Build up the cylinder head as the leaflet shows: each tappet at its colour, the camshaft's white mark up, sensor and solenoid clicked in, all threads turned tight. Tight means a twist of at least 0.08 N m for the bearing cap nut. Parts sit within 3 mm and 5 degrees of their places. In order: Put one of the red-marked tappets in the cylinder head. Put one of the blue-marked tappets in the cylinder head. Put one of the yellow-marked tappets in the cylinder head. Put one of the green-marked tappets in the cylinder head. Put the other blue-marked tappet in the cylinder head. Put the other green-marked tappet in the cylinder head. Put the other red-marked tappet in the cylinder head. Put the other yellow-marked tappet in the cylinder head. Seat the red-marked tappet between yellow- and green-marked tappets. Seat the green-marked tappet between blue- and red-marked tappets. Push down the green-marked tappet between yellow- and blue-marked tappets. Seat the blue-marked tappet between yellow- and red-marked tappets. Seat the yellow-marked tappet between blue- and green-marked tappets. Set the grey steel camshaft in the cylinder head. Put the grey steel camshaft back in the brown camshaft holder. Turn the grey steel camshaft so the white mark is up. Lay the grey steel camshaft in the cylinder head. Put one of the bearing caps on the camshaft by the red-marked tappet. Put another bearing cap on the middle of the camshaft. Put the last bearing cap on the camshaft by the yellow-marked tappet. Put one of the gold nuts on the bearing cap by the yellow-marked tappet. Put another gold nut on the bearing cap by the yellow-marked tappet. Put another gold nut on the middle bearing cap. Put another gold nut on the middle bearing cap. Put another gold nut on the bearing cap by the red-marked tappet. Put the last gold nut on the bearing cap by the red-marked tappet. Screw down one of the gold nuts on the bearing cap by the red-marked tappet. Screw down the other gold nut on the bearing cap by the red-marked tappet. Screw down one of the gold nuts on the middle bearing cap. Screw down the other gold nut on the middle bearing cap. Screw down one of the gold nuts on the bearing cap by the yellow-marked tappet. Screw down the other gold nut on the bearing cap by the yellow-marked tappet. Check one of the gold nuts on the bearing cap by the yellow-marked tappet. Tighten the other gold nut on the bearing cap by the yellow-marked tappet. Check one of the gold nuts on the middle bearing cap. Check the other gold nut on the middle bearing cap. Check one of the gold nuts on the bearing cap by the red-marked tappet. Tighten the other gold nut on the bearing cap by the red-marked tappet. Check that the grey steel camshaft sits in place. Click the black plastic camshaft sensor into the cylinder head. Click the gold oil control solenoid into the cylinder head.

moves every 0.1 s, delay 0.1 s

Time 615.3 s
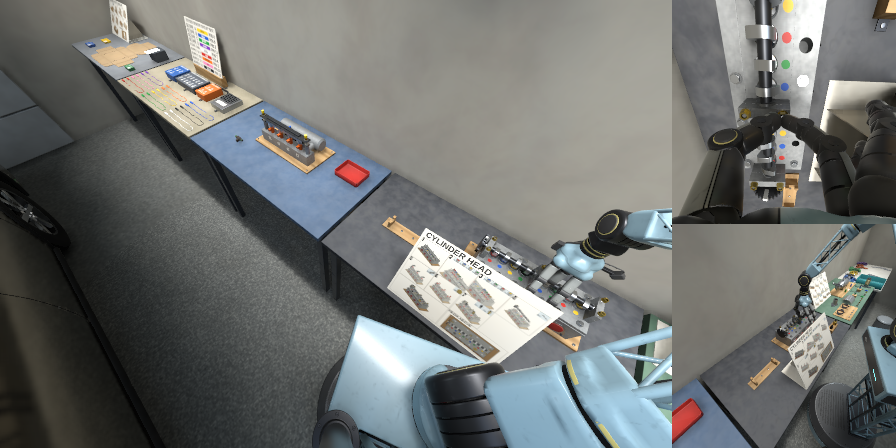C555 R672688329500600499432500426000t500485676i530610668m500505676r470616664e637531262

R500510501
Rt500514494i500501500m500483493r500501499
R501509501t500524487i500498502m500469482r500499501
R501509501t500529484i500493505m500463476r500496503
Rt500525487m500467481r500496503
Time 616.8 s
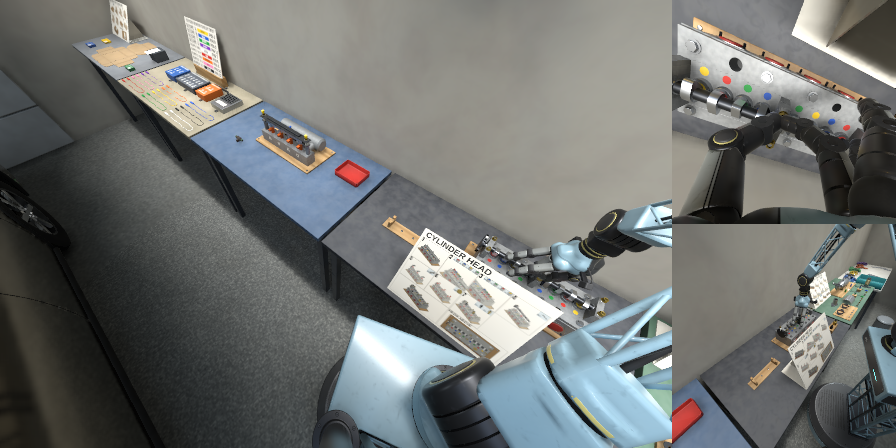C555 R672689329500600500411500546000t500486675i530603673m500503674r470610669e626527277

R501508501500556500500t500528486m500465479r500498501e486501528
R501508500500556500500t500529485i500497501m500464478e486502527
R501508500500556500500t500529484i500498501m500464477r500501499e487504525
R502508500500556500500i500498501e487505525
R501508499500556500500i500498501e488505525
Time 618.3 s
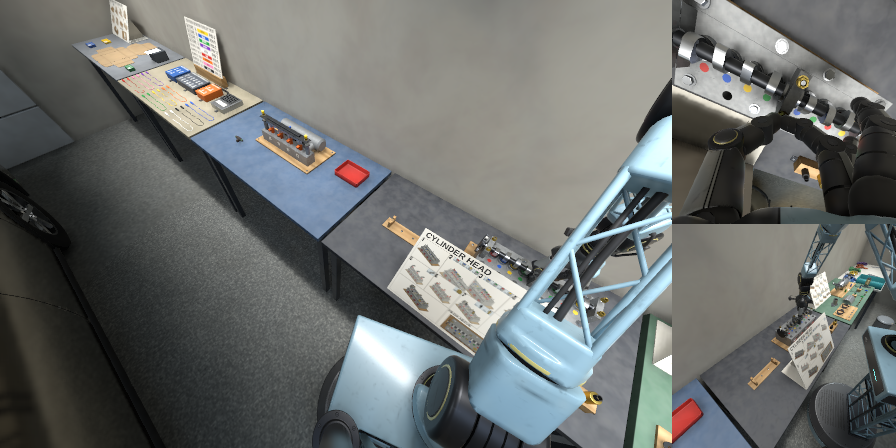C555 R672689329500600500592500461000t500486675i530595676m500502674r470602674e601531311

R498508499500551501500
R498508500500551501500
R498508500500550500500e484518527
R498508500499549500500e483519527
R498508501499549501500e486519525
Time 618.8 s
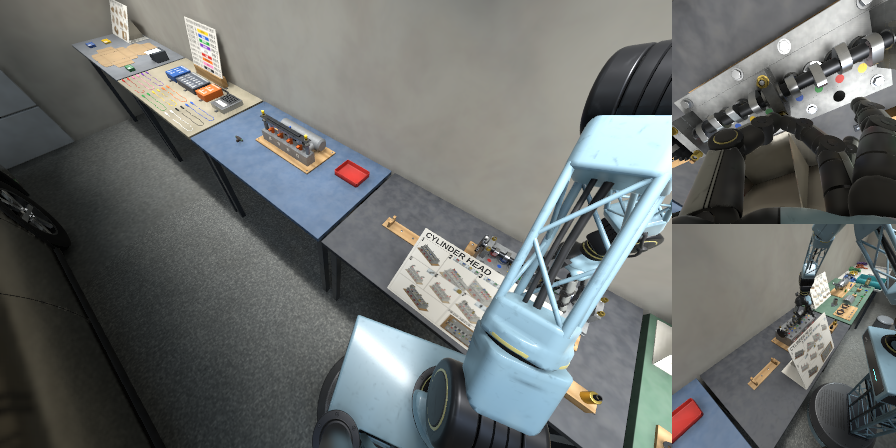C555 R672689329500600501523501403000t500486675i530595676m500502674r470602674e592536323

R498508501500548501500e487519523
R498508501500547500500e487519523
R498508502499546500500
R498508502499546501500
R499508502500536501500
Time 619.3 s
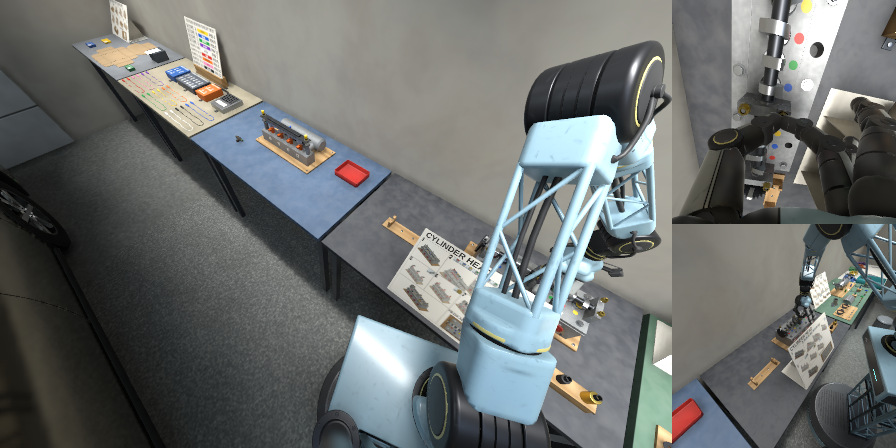C555 R672690328500600500439500421000t500486675i530595676m500502674r470602674e584544333

R499508502500518500500
hold
hold
R499500502
R499494502500497501500
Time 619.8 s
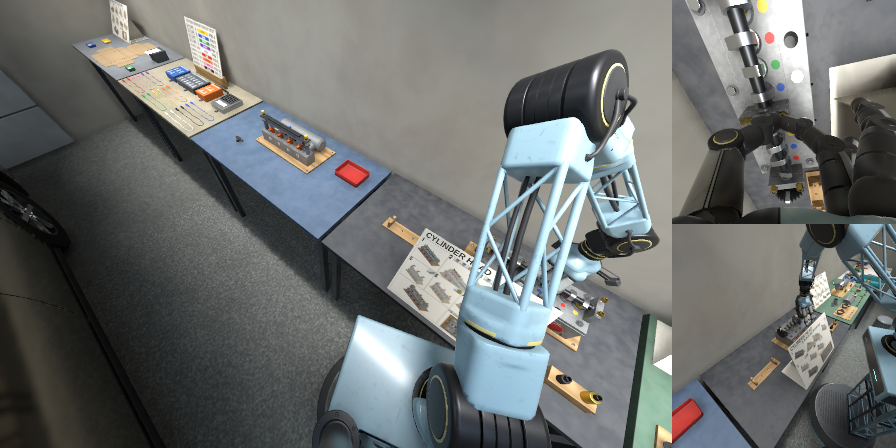C555 R672690329501600500417501445000t500486675i530595676m500502674r470602674e582547337

R500494500500482500500m500463476
R501496499500464500500
R501499499500456500500
R501500500500454500500
R501499500500454500500e512487483
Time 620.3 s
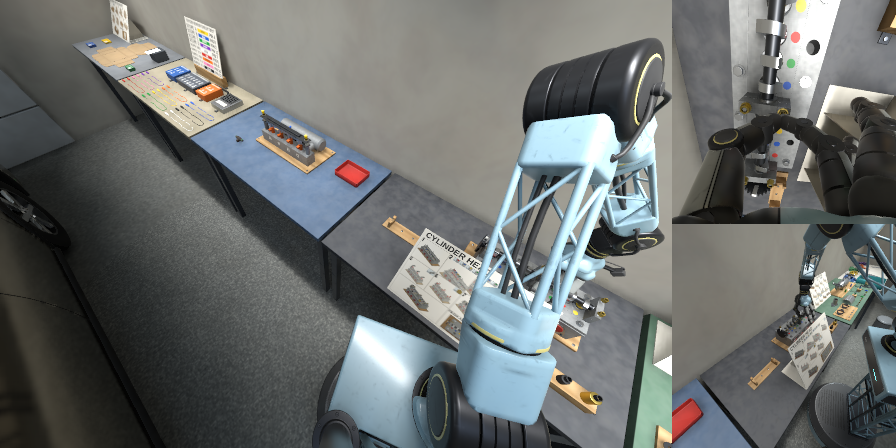C555 R671688329500600500449500414000t500486675i530595676m500502675r470602674e584542331

R501499500500454500500
R500500500500453500500t500527486i500495502m500466478r500504497
R501500500500452500500t500521489i500491504m500474484r500501500
R500500499500451500500t500515492i500491503m500482490r500499501
R500500500500451500500t500509495i500491503m500490495r500498501
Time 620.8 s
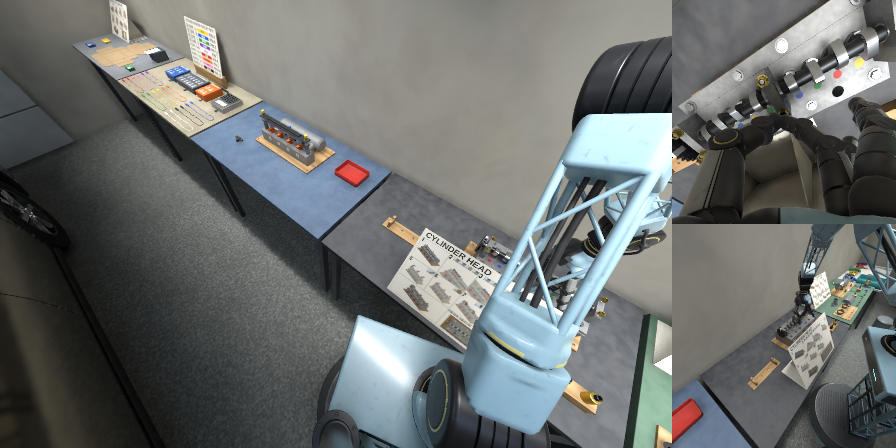C555 R672688329500600500535500406000t500486675i530591678m500503675r470601675e592534321

R500500500500450500500t500503498i500491503m500499500r500497502
R501500500501450500500t500500499i500503499m500503502r500505497
R501500500500450500500i500515494m500503501r500512493
R500500500500449500500i500521492m500502501r500513491
R499500501500448500500t500503499i500519491m500497499r500511492
